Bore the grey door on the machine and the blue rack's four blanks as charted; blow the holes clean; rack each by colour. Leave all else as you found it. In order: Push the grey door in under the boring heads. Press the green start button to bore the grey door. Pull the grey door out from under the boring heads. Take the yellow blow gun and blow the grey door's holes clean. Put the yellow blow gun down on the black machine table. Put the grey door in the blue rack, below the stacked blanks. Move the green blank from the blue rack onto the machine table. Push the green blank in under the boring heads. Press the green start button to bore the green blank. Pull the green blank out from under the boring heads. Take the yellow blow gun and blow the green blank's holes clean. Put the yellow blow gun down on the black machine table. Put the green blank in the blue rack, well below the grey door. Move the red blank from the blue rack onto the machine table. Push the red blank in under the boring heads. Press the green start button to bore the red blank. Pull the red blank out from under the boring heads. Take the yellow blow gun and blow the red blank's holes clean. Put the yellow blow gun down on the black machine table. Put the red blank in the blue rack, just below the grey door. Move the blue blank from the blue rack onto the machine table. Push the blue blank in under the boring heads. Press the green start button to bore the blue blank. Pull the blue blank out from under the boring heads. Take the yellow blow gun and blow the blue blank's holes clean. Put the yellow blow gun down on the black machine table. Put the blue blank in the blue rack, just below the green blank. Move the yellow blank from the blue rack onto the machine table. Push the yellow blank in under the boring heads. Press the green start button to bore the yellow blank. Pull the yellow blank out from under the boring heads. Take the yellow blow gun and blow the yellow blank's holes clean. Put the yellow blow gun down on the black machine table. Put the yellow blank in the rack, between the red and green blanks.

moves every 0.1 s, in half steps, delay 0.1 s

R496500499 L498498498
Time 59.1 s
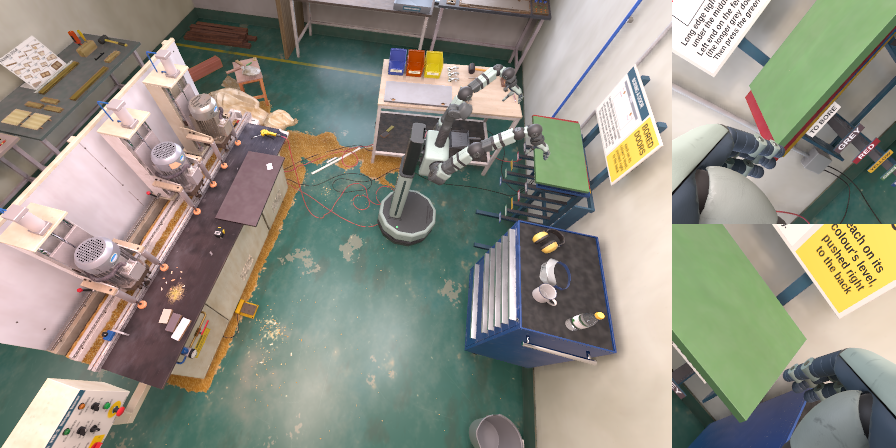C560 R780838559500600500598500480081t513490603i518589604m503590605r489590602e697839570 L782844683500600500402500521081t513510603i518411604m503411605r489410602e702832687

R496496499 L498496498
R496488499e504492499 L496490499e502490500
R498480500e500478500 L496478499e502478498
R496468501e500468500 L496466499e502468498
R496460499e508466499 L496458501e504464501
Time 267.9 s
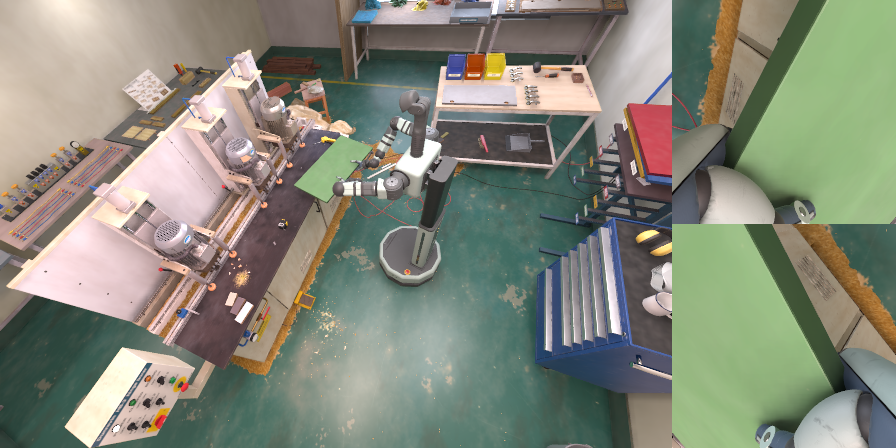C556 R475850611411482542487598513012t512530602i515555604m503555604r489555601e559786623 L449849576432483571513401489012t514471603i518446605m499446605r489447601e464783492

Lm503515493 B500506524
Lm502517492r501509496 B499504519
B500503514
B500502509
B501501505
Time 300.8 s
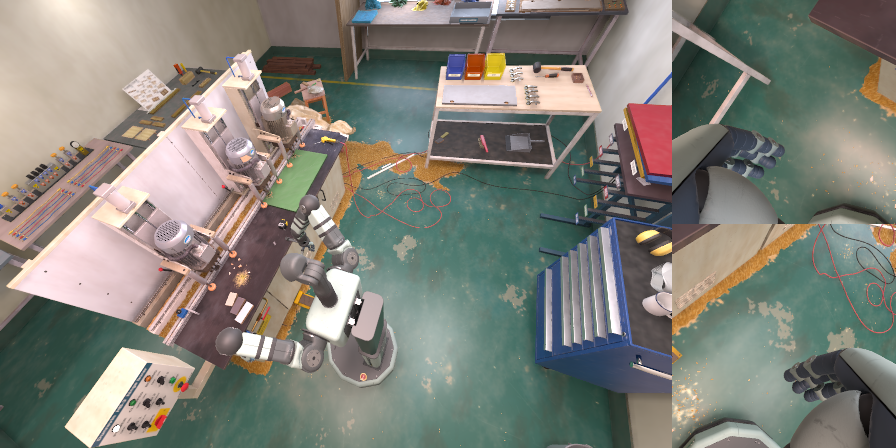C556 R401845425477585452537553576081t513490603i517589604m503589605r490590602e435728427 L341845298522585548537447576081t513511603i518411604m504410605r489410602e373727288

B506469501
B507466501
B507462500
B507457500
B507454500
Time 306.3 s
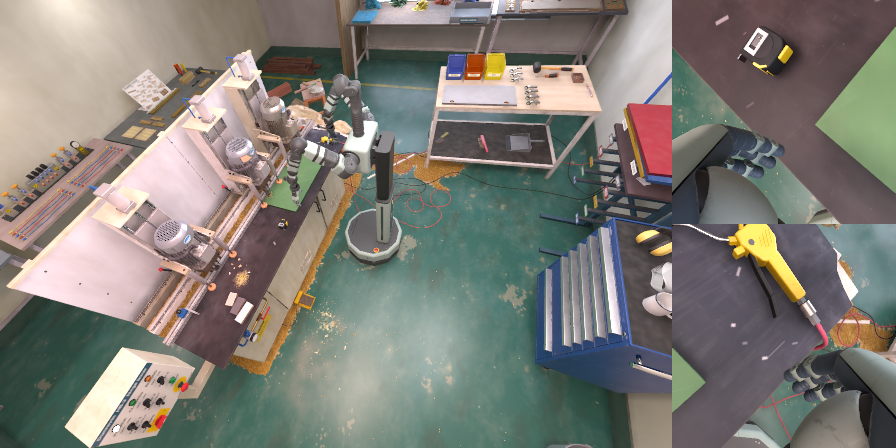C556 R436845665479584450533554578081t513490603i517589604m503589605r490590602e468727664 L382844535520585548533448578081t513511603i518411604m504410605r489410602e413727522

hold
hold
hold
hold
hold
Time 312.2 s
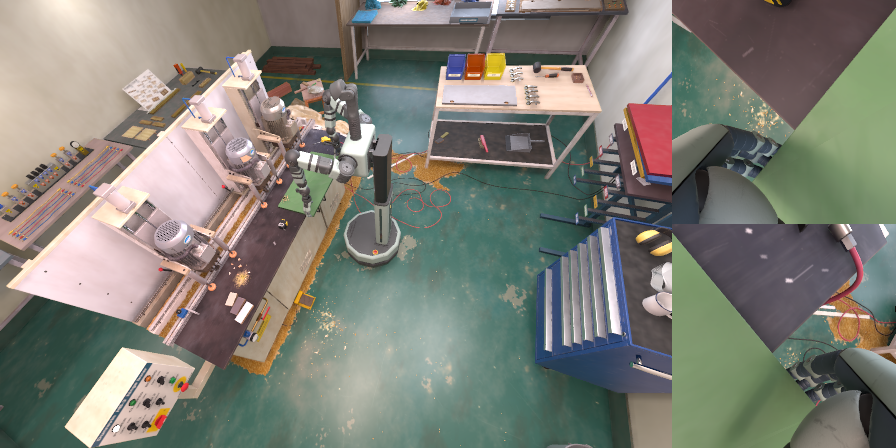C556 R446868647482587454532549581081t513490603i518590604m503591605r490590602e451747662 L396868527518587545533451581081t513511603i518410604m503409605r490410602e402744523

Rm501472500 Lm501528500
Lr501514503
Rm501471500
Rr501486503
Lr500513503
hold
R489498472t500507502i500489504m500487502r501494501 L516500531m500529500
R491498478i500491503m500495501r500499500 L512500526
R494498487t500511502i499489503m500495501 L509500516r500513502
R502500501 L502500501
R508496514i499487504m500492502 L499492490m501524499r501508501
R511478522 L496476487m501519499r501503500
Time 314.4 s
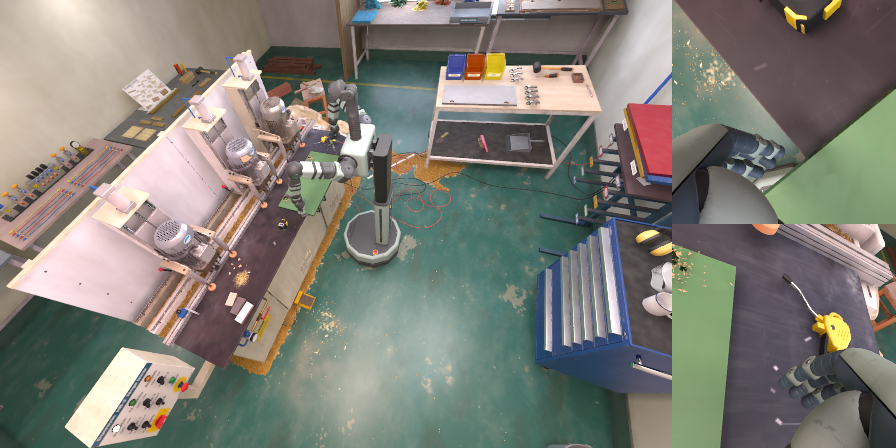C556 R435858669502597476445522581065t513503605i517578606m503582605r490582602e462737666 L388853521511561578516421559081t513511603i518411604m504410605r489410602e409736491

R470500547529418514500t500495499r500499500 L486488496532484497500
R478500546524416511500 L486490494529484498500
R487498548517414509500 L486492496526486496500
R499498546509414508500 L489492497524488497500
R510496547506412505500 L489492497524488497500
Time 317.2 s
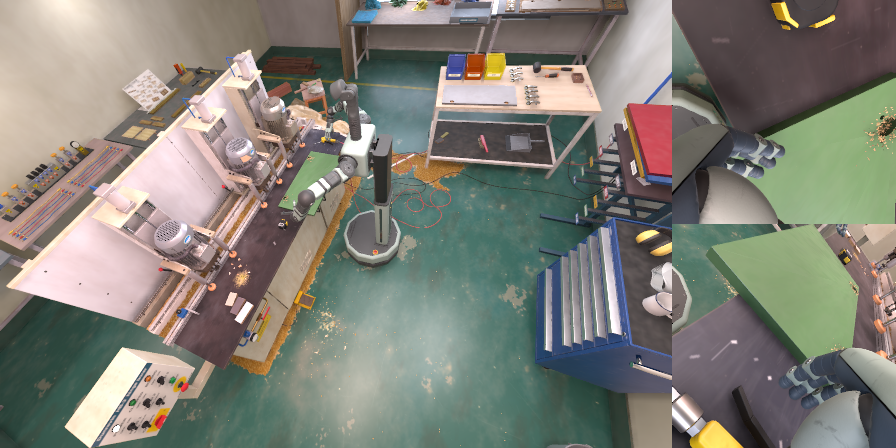C556 R434863704500600500458500409070t513498605i517580606m503581605r490581602e476776685 L377845519483504598499400504081t513511603i518411604m504410605r489410602e422757459

R502544499500502500500
R501536498
R501528498
R501516498
R501510498
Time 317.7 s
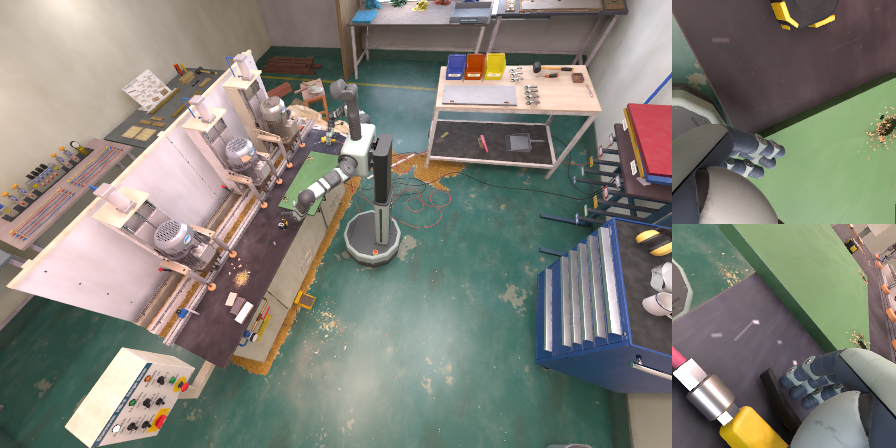C556 R434873705501600500456500410070t513498605i517580606m503581605r490581602e477787683 L377845519483504598499400504081t513511603i518411604m504410605r489410602e422757459

hold
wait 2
Rt500503500i500498500m500497500r500497500
Rt500505500i500496500m500495500r500495500
Rt500505500i500496500r500495500
Rt500505500i500496500m500495500r500495500
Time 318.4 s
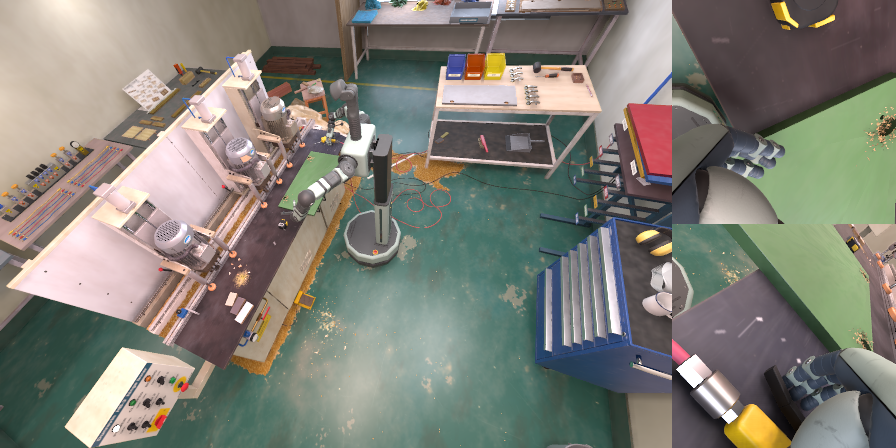C556 R434875705501600500456500410065t513501605i517578606m503578605r490579602e477789683 L377845519483504598499400504081t513511603i518411604m504410605r489410602e422757459

Rt500505500i500496500m500495500r500495500
Rt500505500i500496500m500495500r500495500
Rt500504500i500496500m500495500r500495500
Rt500504500i500496500m500495500r500495500
Rt500499500i500501500m500495500r500495500
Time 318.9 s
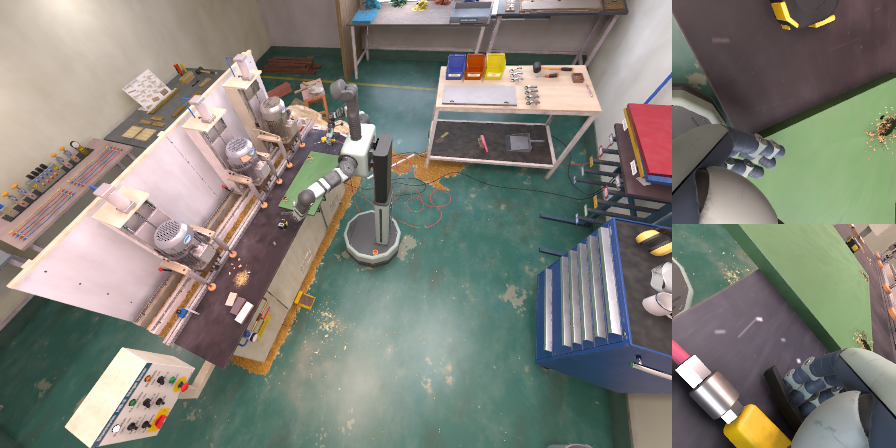C556 R434875705500600500456500410052t513507605i517573606m503571605r490571602e477789683 L377845519483504598499400504081t513511603i518411604m504410605r489410602e422757459

Rm500495500r500495500
Rm500498500r500495500
Rt501518498i500490500m500496499r500498500
Rt502536492i500480498m500492498
Rt504547483i500474495m500487496r500494499
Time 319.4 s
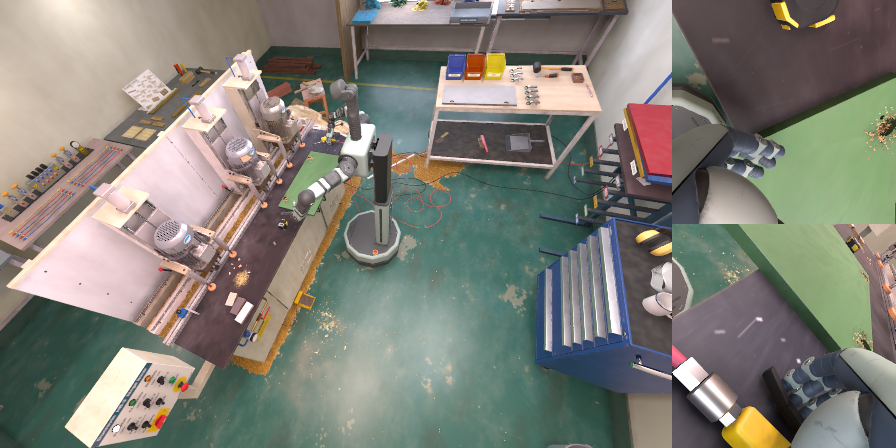C556 R434875705500600500456500410049t513508605i517572606m503567606r490565602e477789683 L377845519483504598499400504081t513511603i518411604m504410605r489410602e422757459

R503494497t503538485i500476494m501487496
R501484498t499533484i500471491m501482495r500494499
R499470496i500470490m501482495r500495499
R500454494t496533483r500495499
R504442484501500496500t495535482
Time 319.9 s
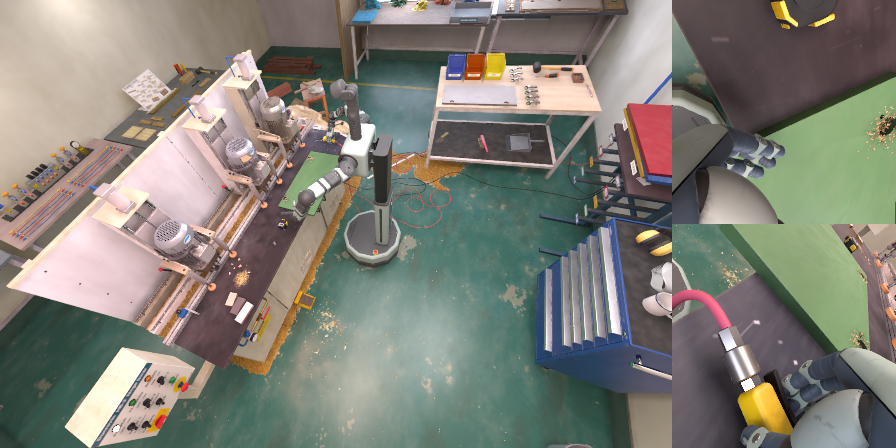C556 R434872705501600500456500410025t520523604i517564605m504558605r490558601e477786684 L377845520483504598499400504081t513511603i518411604m504410605r489410602e422757459

R509438468499502490500t494536481i500473491m500487495r500497500
R514436450499504482500
R521436431499508475500
R524438420498510471500t493537481r501496499e451392454
R525440415497510468500
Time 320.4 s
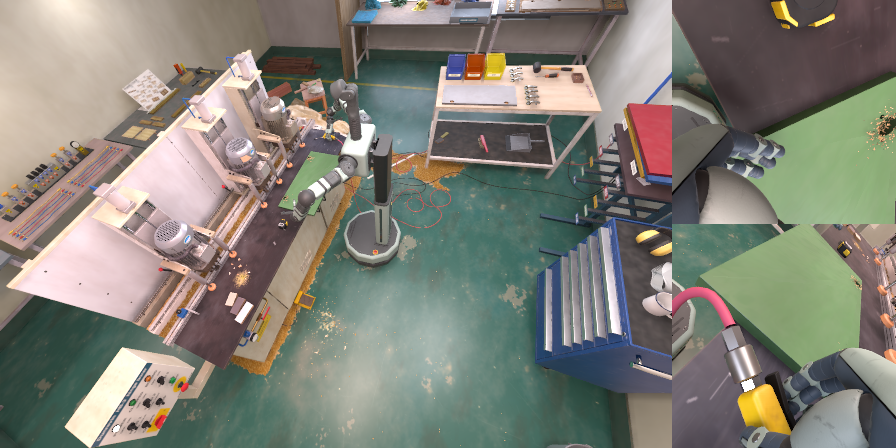C556 R438857695513599499452505413025t520522604i516563605m503557605r489555601e468762680 L377845520482504598499400504081t513511603i518411604m504410605r489410602e422757459

R515448412497510468500t492537481m501487495
R499458406497510468500
R486468404497508468500t491537480
R478476406497508470500
R478482419498506473500
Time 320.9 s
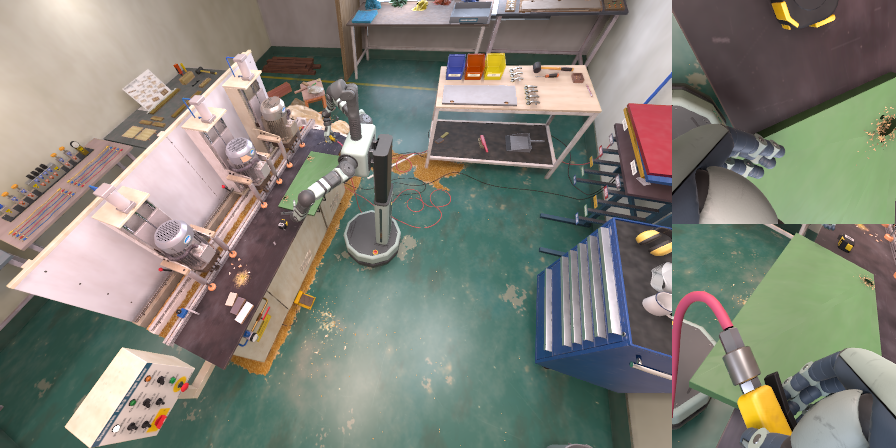C556 R440844671541591494446518418025t519522604i516562605m503557605r490555601e456742665 L377845519483504598499400504081t513511603i518411604m504410605r489410602e422757459

R483488443499504482500
R492492467497502490500
R498496488t494539480i501476492
R501498498498500499500
hold
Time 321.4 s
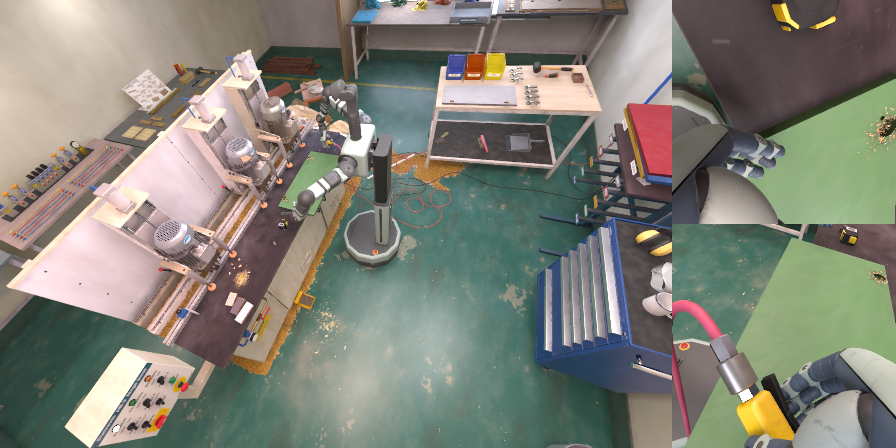C556 R437841657554584491446526420026t514520604i516561605m503558605r490556601e451739658 L377845519483504598499400504081t513511603i518411604m504410605r489410602e422757459

hold
hold
Rt499539480i500478492
hold
hold
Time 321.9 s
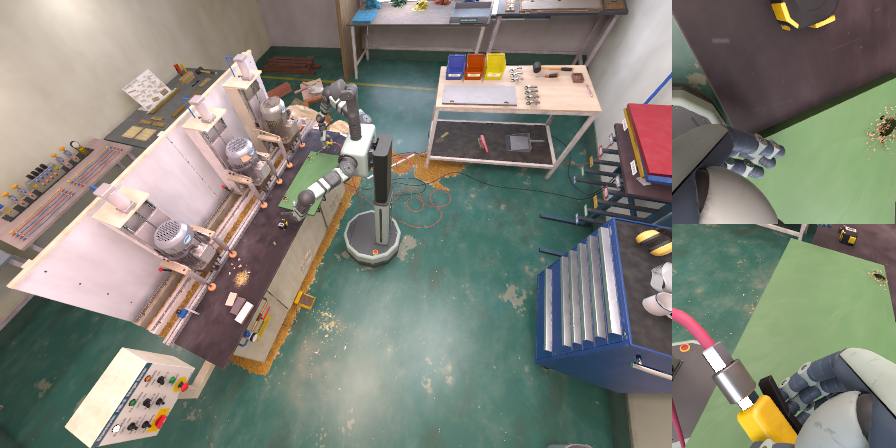C556 R437841657554583490446526420027t510520604i517560605m503558605r490558602e451739658 L377845519483504598499400504081t513511603i518411604m504410605r489410602e422757459

hold
Rt501540481i501479493
hold
hold
hold
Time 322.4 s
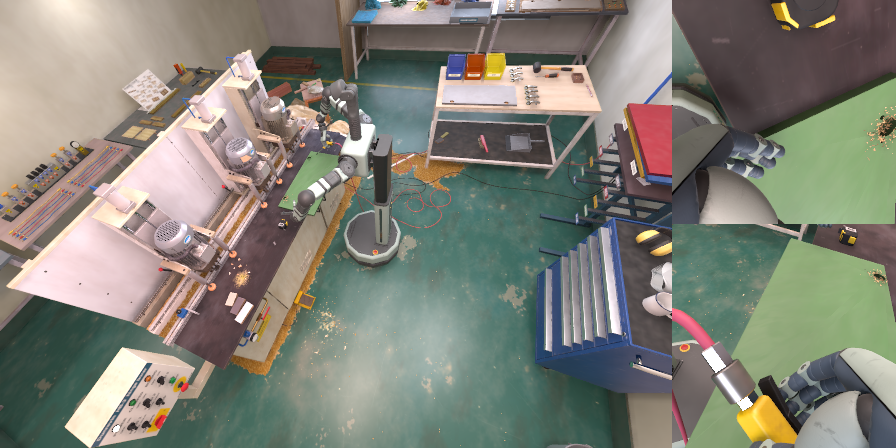C556 R437841657554583490446526420027t510519604i518560605m503558605r490558602e451739658 L377845519483504598499400504081t513511603i518411604m504410605r489410602e422757459

hold
hold
R495498483t502540480i499480493
R486498460500496500500
R473498431500494500500
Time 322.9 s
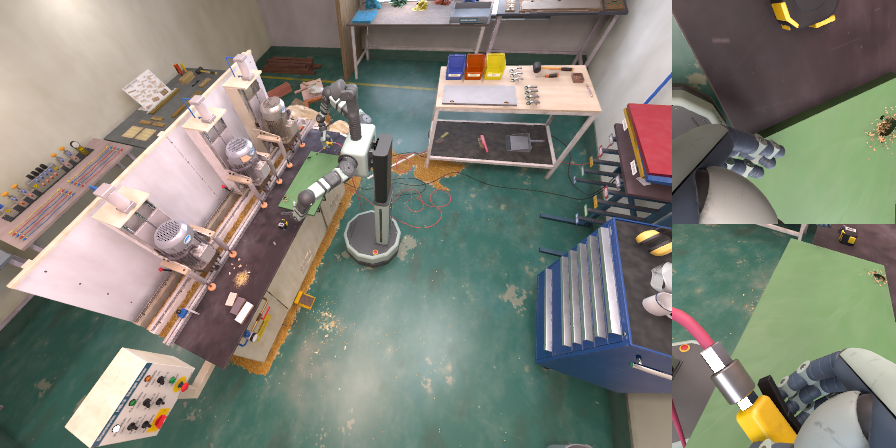C556 R436841656554583490446526420027t510519604i518560605m503558605r490558602e451739658 L377845519483504598499400504081t513511603i518411604m504410605r489410602e422757459

R462500407498494501500
R458500394498494501500
R457500390500494500500
R456498388501494502500t502540481r500492497
R455498386499494502500
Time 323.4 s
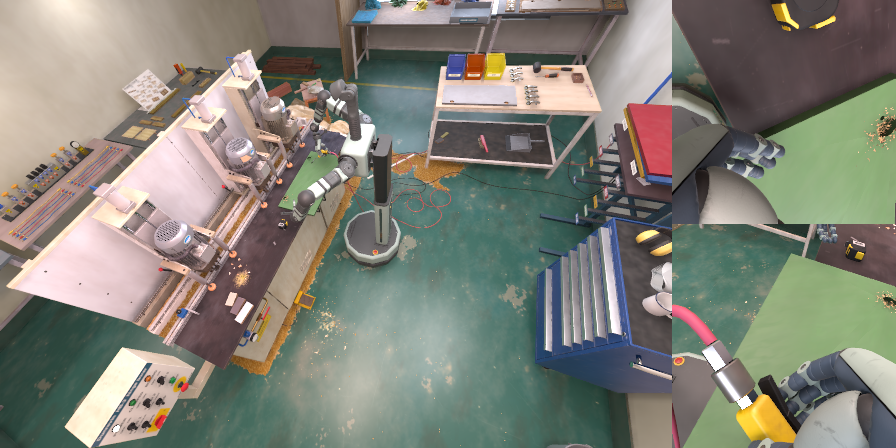C556 R426842632555583493450526418027t511519604i518560605m503558605r490558602e444737645 L377845519482504598499400504081t513511603i518411604m504410605r489410602e422757459

R456500388498494501500
R456500388498494501500
R456498388498494501500
R457500390498494501500
R455500386498492501500
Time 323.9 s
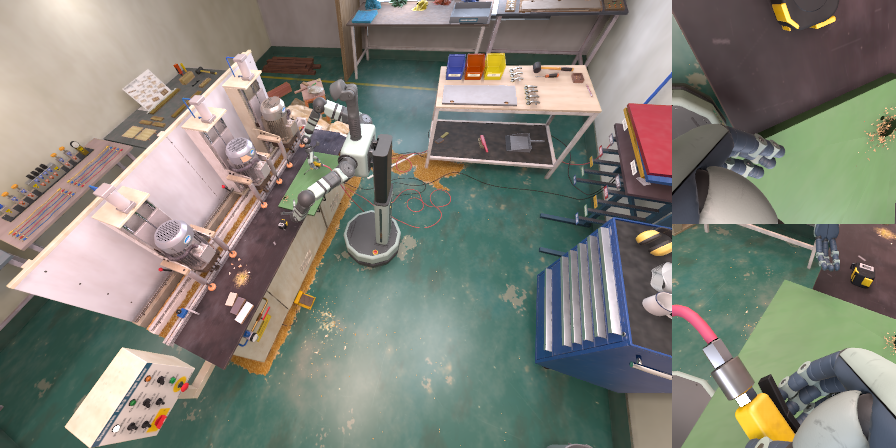C556 R413842601555583495454526415027t513519604i518560605m503557605r490557601e437740629 L377845519482504598499400504081t513511603i518411604m504410605r489410602e422757459

R457498390499492502500
R458498394499494502500
R462498401498496501500
R472498427498496501500
R482498453e492530486
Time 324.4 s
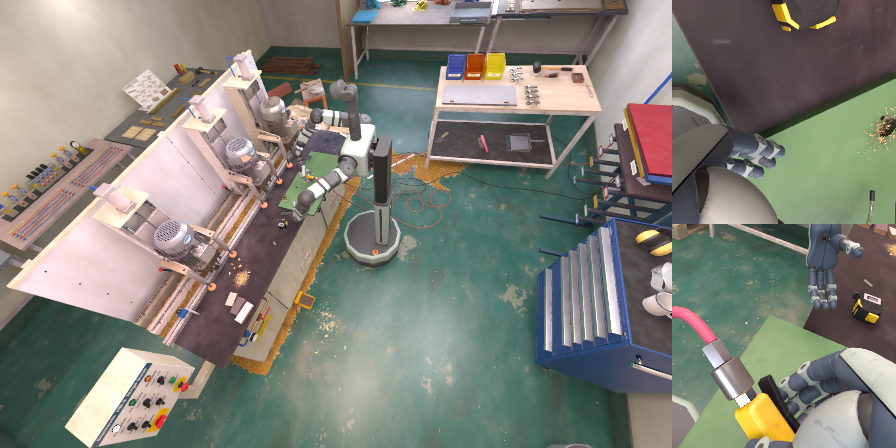C556 R402842573555584498458525413027t513519604i518560605m503557605r490557601e432749615 L377845519483504598499400504081t513511603i518411604m504410605r489410602e422757459

R492498480e496518499
Rt501541480m501488495r500494498e499508502
R502498501
hold
hold
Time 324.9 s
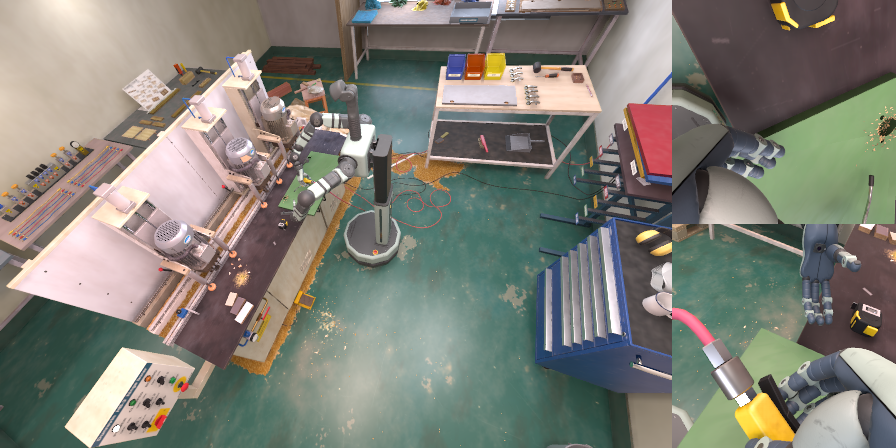C556 R399842564555584498459525412027t513519604i518560605m504557605r489556601e431752613 L377845519483504598499400504081t513511603i518411604m504410605r489410602e422757459

hold
hold
hold
hold
hold
hold
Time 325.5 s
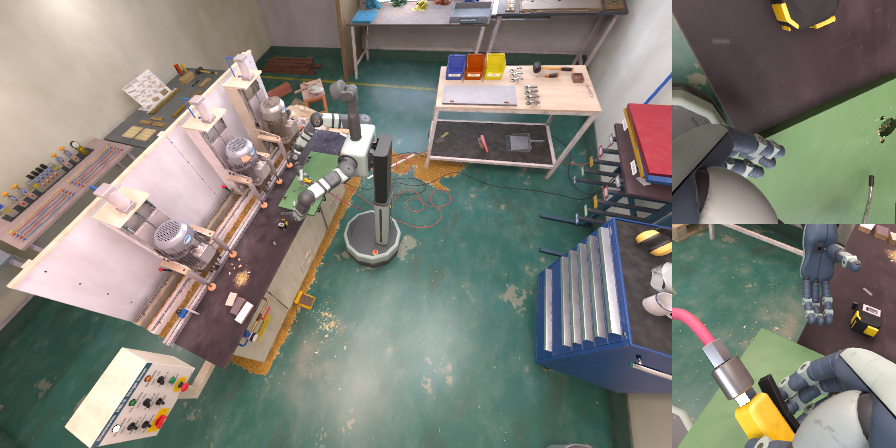C556 R399842564555584498459525412027t513519604i518560605m504557605r489556601e431752613 L377845519483504598499400504081t513511603i518411604m504410605r489410602e422757459

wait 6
R508500519499498502500
R515502542500498506500
R526502574499496511500
R536504598498496513500
R540508613498496515500
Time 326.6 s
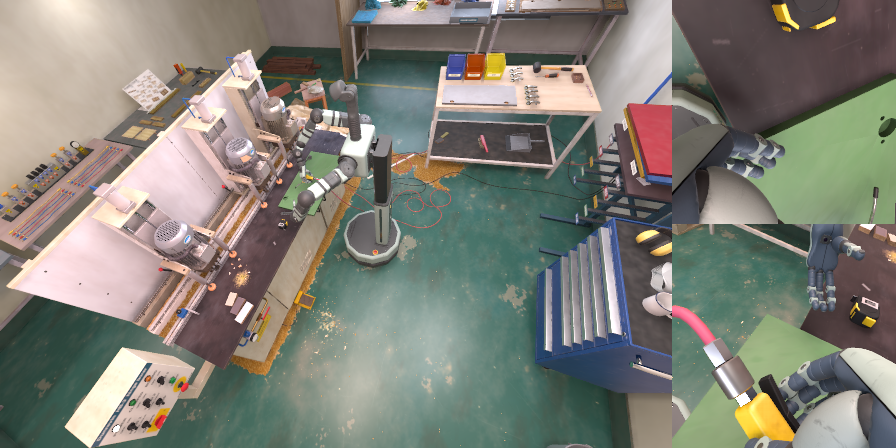C556 R402843576550587499459523412027t513519604i518560605m504557605r489556601e432748617 L377845519483504598499400504081t513511603i518411604m504410605r489410602e422757459

R542508619499496517500
R543508623499494517500
R543508623499494517500
R543508621498496515500
R543510621500496515500
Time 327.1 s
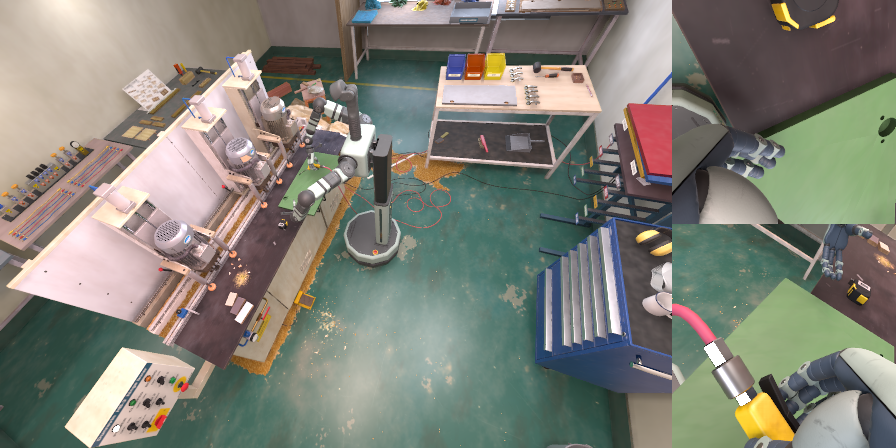C556 R413846608536593500458516410027t513519604i518560605m504557605r489556601e438739630 L377845519483504598499400504081t513511603i518411604m504410605r489410602e422757459

R543510621501494516500
R543508623499494517500
R543508623499494517500
R543510623499494517500
R543510623499496517500
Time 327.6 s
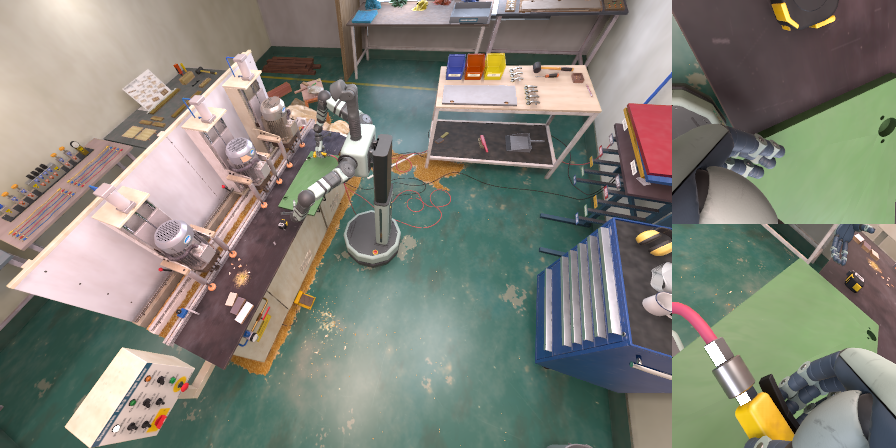C556 R423849641521598500459509409027t514519604i518560605m504557605r489556601e445739648 L377845519483504598499400504081t513511603i518411604m504410605r489410602e422757459

R543510623501496516500
R543510621501494516500
R542510619499494517500
R539516616500494515500
R531520610500496513500
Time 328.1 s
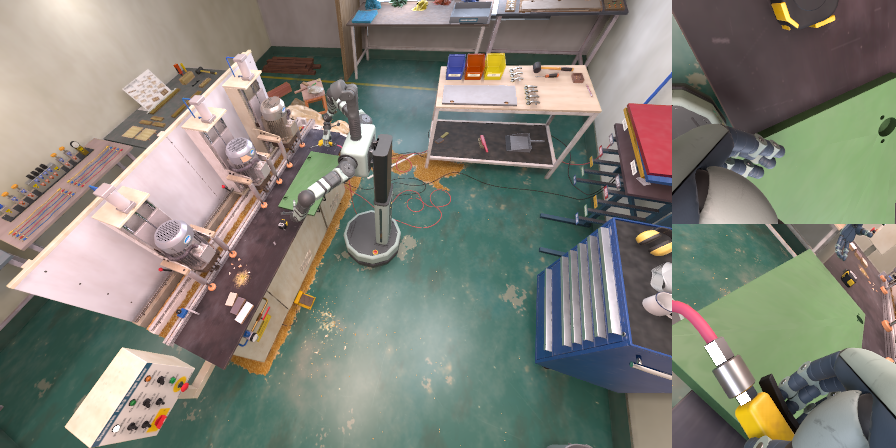C556 R434853674506600500461502408027t514519604i518560605m504557605r489556601e457747668 L377845519483504598499400504081t513511603i518411604m504410605r489410602e422757459

R516530595500496508500
R502542585502496506500
R492548571
R489550562
R492544544
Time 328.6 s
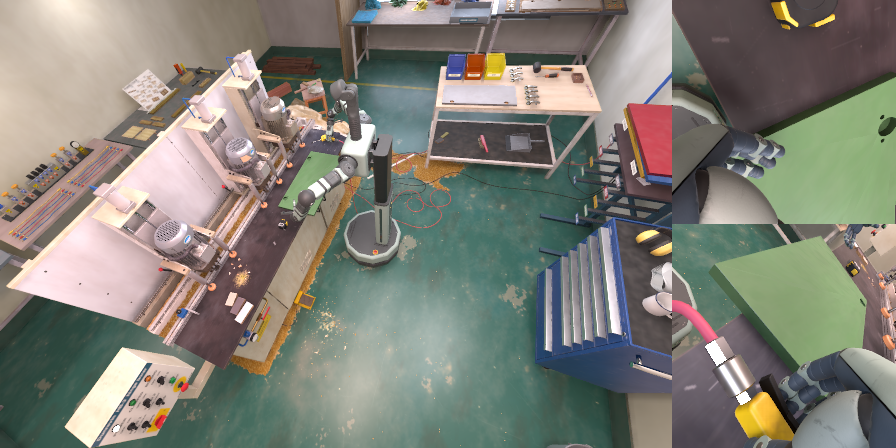C556 R435862696501600500462500407027t514519604i518560605m504557605r489556601e471769682 L377845520483504598499400504081t513511603i518411604m504410605r489410602e422757459

R496538528
R497530511
R500526500
R499518496
R498510494
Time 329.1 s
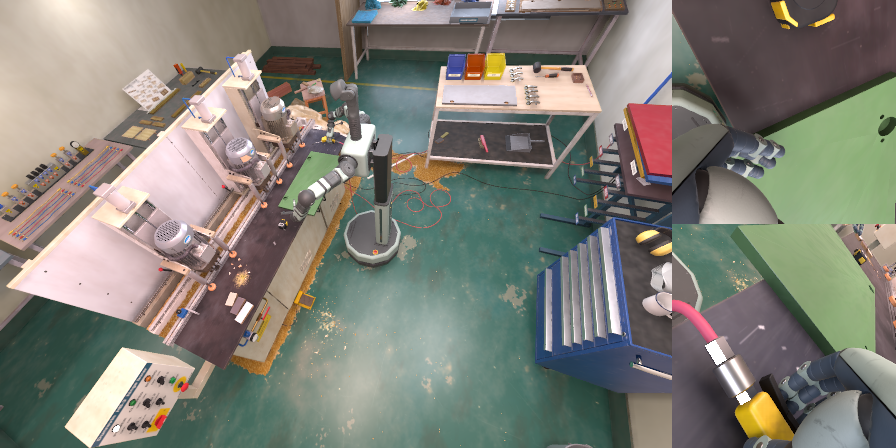C556 R435873704501600500462500407027t514519604i518560605m504557605r489556600e476787683 L377845520483504598499400504081t513511603i518411604m504410605r489410602e422757459

R499504496
R501500496500500500500t499541480m500489496r501494498
hold
hold
Rt500538483i500481494m500490496r501495499 Lt500495501i500501500m500501500r500501500
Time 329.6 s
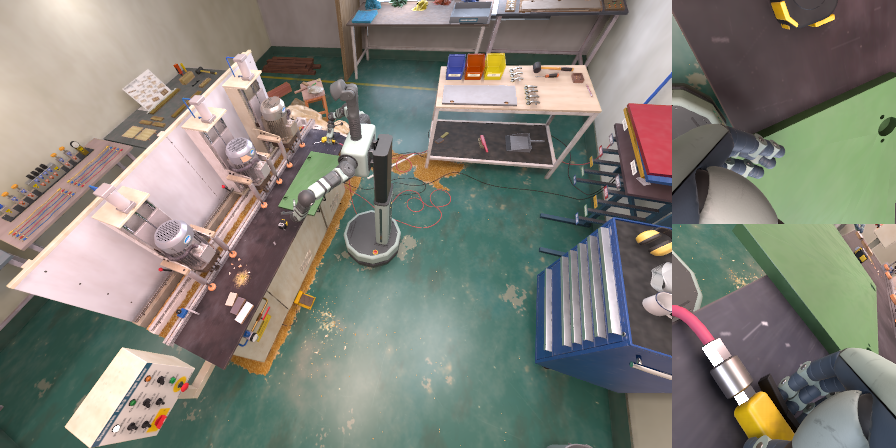C556 R434875704500600500462501408027t514519604i518560605m504557605r490556600e476789683 L377845520483504598499400504081t513511603i518411604m504410605r489410602e422757459

Rt498518495i500491498m500495499r500498499 Lt500491501i500504501m500505500r500504500
Rt499500500i500501500m501500500r499500500 L500500500500498500500t500489501i500507501m500508500r500507500
R501496496500500500500t499500500m500501500r500501500 Lt500489500i500509500m500510500r500509500
Rt497500500m500501500 L502498501500498500500t499489500i500510500m500510500r500510500
R501498498500500500500t496505499i500498499m500500499r500502500 L502498501501496502500t499489500i500510500m500511500r500511500
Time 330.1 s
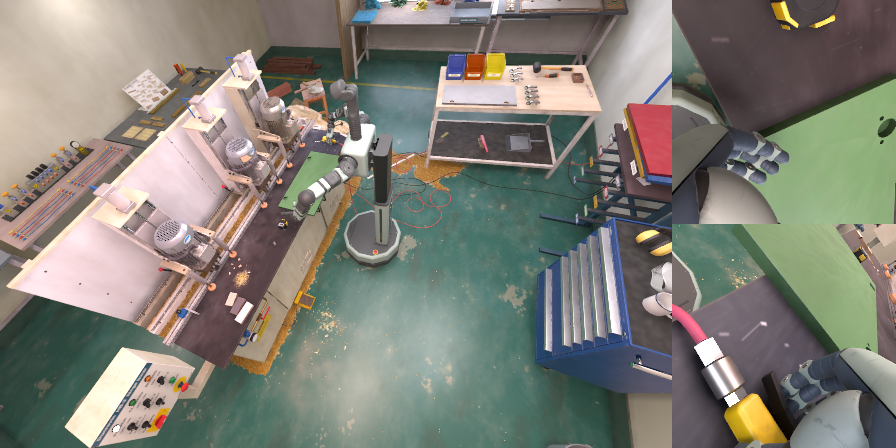C556 R434874704500600500461500408037t518512605i517564605m504559605r490556600e476789683 L377845520482504598499400504068t513499604i518419605m504418605r489417602e422757459

Rt496506499i500498500m500500499r500502500 L500500500t500493500i500510500m500511500r500511500
R504496499500502500500t496505499i501501500m500504500r500506501 L500500500500498500500t500493500m500511500r500511500
R504494499t496503499i501505500m500508500r500512501 L501498502502496499500t501487499i500505500m500502500r500505500
R501490498t496501499i501509499m500511499r500514501 Lt500499500i500501500m499500500r500501500
R501478498t496498500i500511499m500514499r500515500 L501500504501494502500t500501500i500503500m500502500r500502500
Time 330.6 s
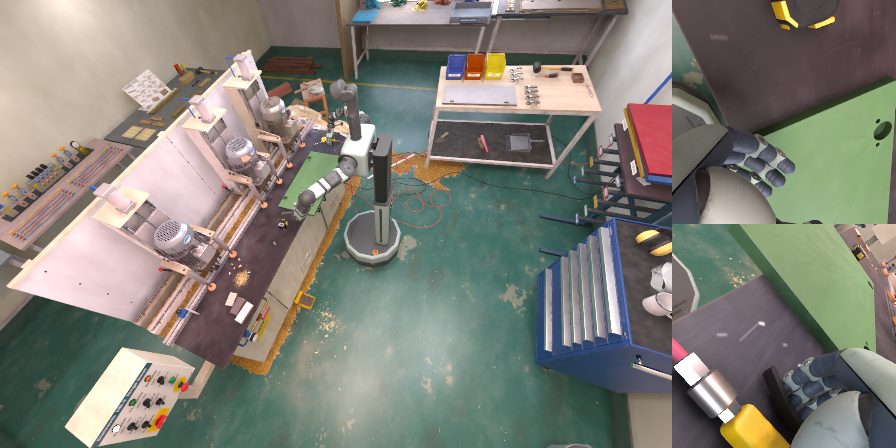C556 R434874704500600500460500408049t514507604i518570605m504566605r490564601e476788683 L376845520479503598499400503040t513485604i518432605m504433605r489433602e422758459

R501464498t498494500i500512499m500510500r500509500 L500500506501490502500t501490498i500508499m500506499
R500452494498504499500t500494500i500505500m500504500r500503500 L498500509500486500500t500501500i500501500m500501500r500501500
R495446485494514493500t502497500i500498500m500499500 L497500509501484502500t500499500i500502500m500501500r500501500
R485452471490534486500i500495501 L497502511502484501500t499507501i500498501
R477464459486552481500i500496501 L497502511502482501500i500499500
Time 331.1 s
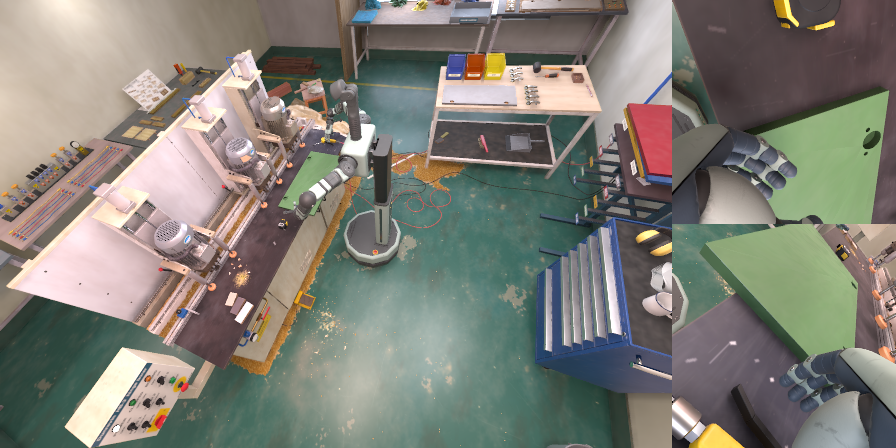C556 R433863702504600497453499412064t512502604i518580605m504578605r490577602e475778684 L375845523467502594501400502034t513482604i518436605m503435605r489435602e423759458

R471472452482566476500i500497500 L497500511501482502500
R469476447479576473500 L498500513501482502500t500501500
R469480447477578473500i500499500e507446496 L498502513502482501500
R469480445477578473500 L498500513502482501500
R471478444477578473500 L497500511501482502500
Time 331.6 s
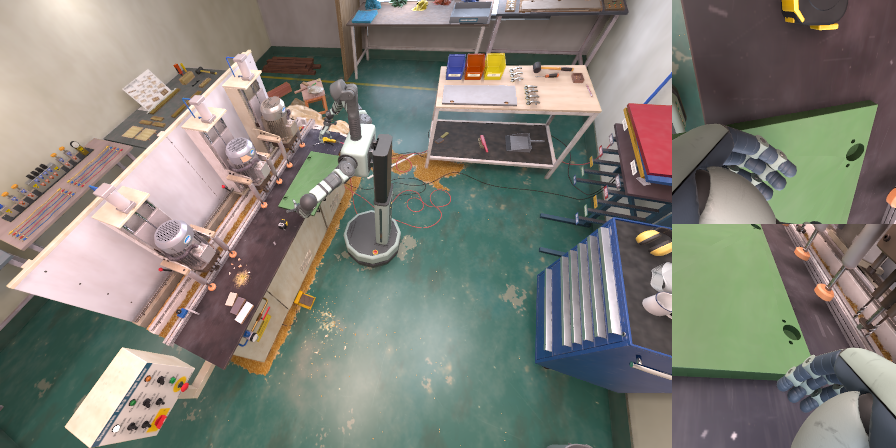C556 R425857688517594471409504460062t513502604i518576605m504577605r490577602e474761683 L373846526452500588501400500038t512486604i518435605m503436605r489435602e424762457

R472480448475578474500 L498500513501482502500
R474482454473576479500 L496500514503482503500
R477486459468574483500 L496500514503484503500
R481488464463574488500 L498500513501484502500
R484492469460574491500 L498500513501482502500
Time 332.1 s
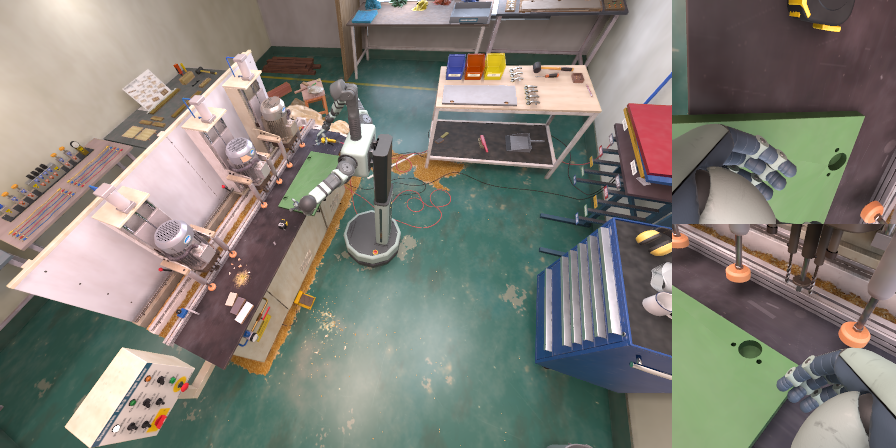C556 R417852675506581442405521521062t513502604i518576605m504577605r490577602e479752683 L371846530439497579503400499038t512486604i518435605m503436605r489435602e422766457

R486492469457574494500 L498502513501482502500
R486492469457574494500 L496500514502482501500
R486492467458574494500 L496500514502482501500
R485492465457574494500 L496502514501482502500
R488494466455570495500 L495502512501484502500
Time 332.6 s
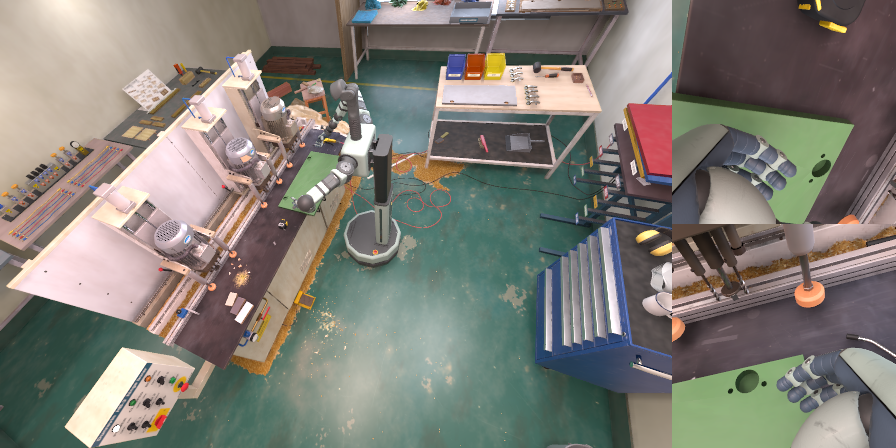C556 R411849664457553427444548567062t513502604i518576605m504577605r490577602e489756686 L369847533425496566505400498038t512486604i518435605m503436605r489435602e418769461

R489496470453570497500 L495500512502484501500
R491498476449568505500 L496500514502484501500
R492502480445564510500 L498500513501484504500
R493504483444562515500 L498500513501484504500
R493504483444562517500 L497500511501486502500
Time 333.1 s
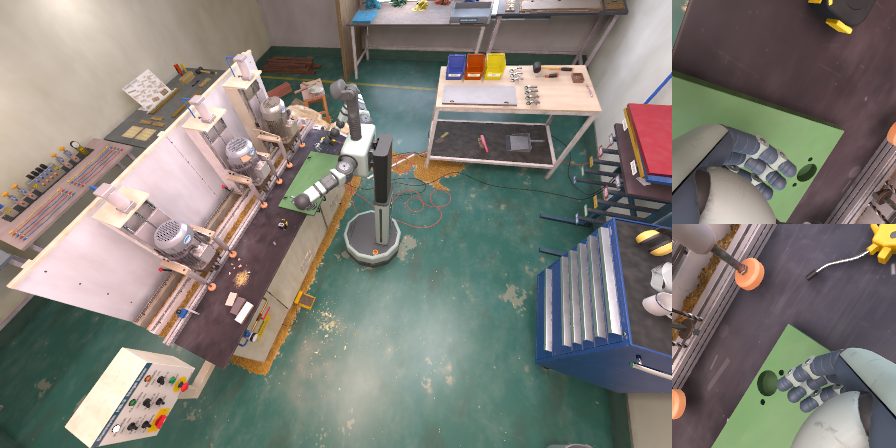C556 R406848658415520451484579559062t513502604i518576605m504577605r490577602e491765688 L367847537416493554507400498038t512486604i518435605m503436605r489435602e412773467

R492504481444564515500 L495500512501486502500
R490502480444562515500 L497500511502486501500
R490502480444560517500 L497500509502486501500
R490500482450554515500 L497500509501486502500
R494500487464540511500 L500500508501490502500
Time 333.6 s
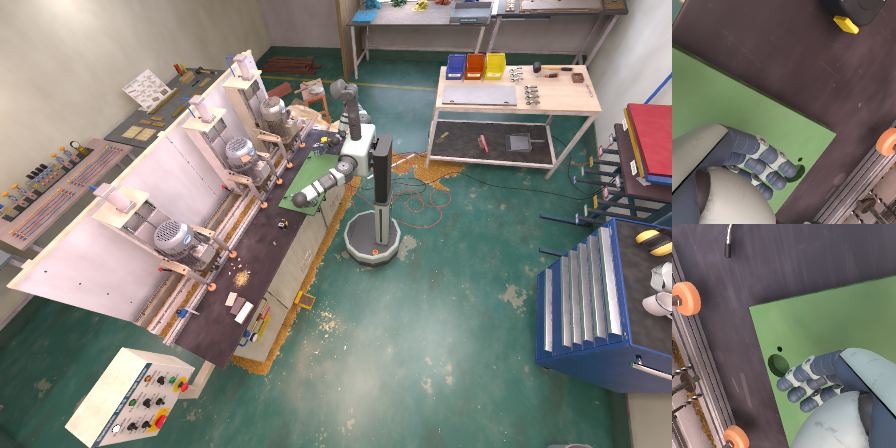C556 R403848655400494504494598517062t513502604i518576605m504577605r490577602e482777687 L365848540410492542508400497038t512486604i518435605m503436605r489435602e408776473

R497500490475526507500 L502498506502494501500
R501498496489512503500
hold
R502498499500500500500
L502500499
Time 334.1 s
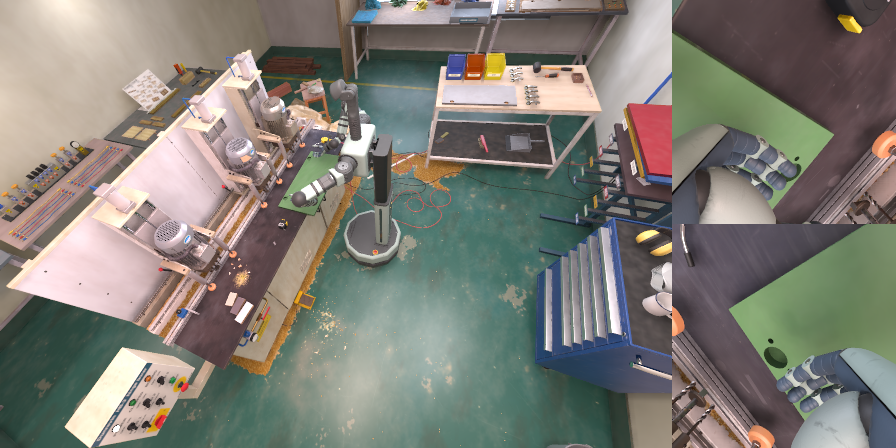C556 R402848655403491522491600502062t513502604i518576605m504577605r490577602e477781685 L365848541408491539509400497038t512486604i518435605m503436605r489435602e406778476

hold
B499500500
B493501499
B482503497
B468505495
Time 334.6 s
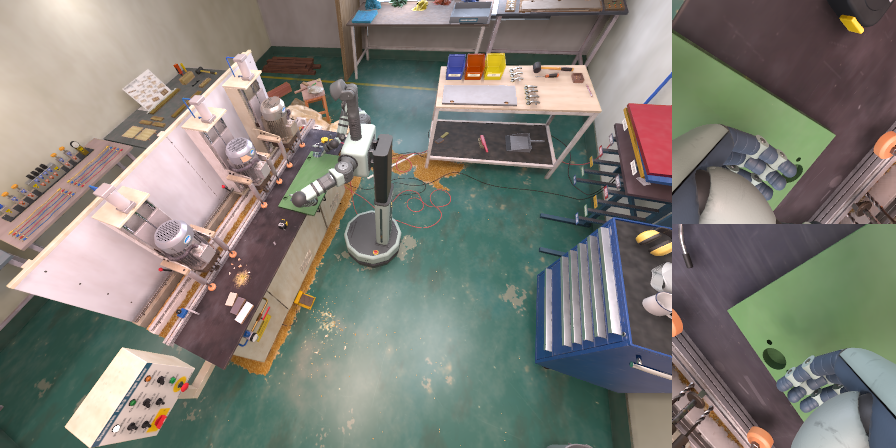C556 R403848654403492522492600502062t513502604i518576605m504577605r490577602e478781684 L366848541408491539508400497038t512486604i518435605m503436605r489435602e407778476

R513494494 B457506492
B448507491
B442508490
B439509490
B440509489
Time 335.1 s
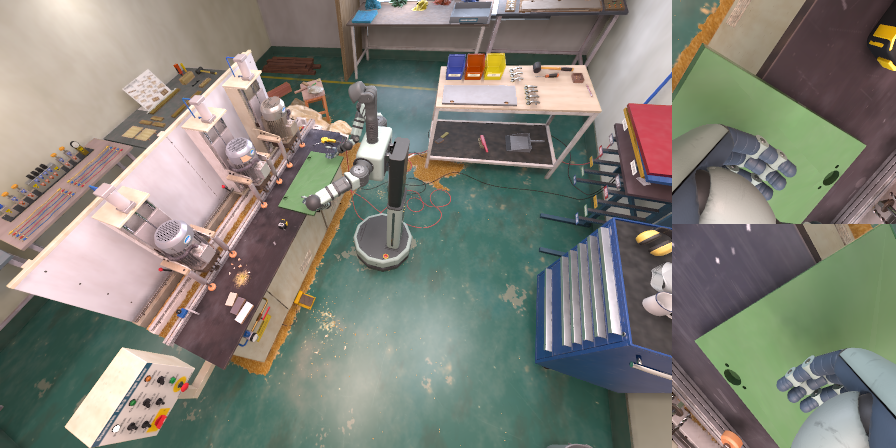C556 R432848645404491525492600503062t513502604i518576605m504577605r490577602e504781674 L391848532410491542509400497038t512486604i518435605m503436605r489435602e427778467

B444509490
B450508491
B458506492
B468504494
B482502497
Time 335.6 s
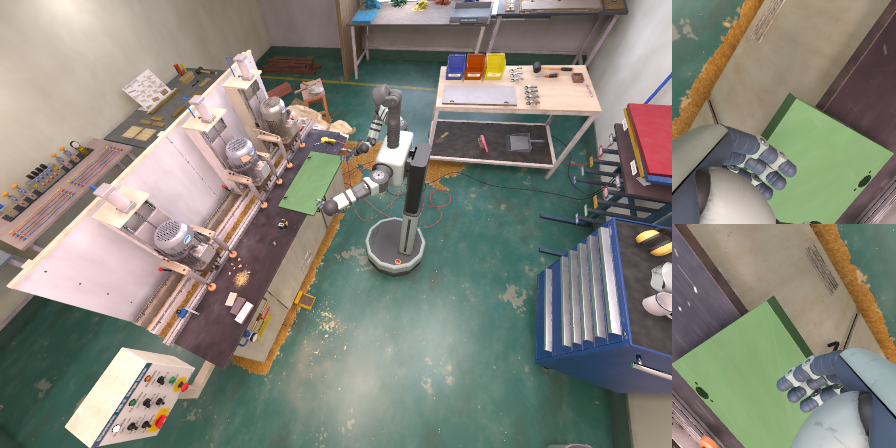C556 R460847635405491529492600503062t513502604i518576605m504577605r490577602e535781661 L415848523411491545508400496038t512486604i518435605m503436605r489435602e450778457

hold
hold
hold
hold
hold
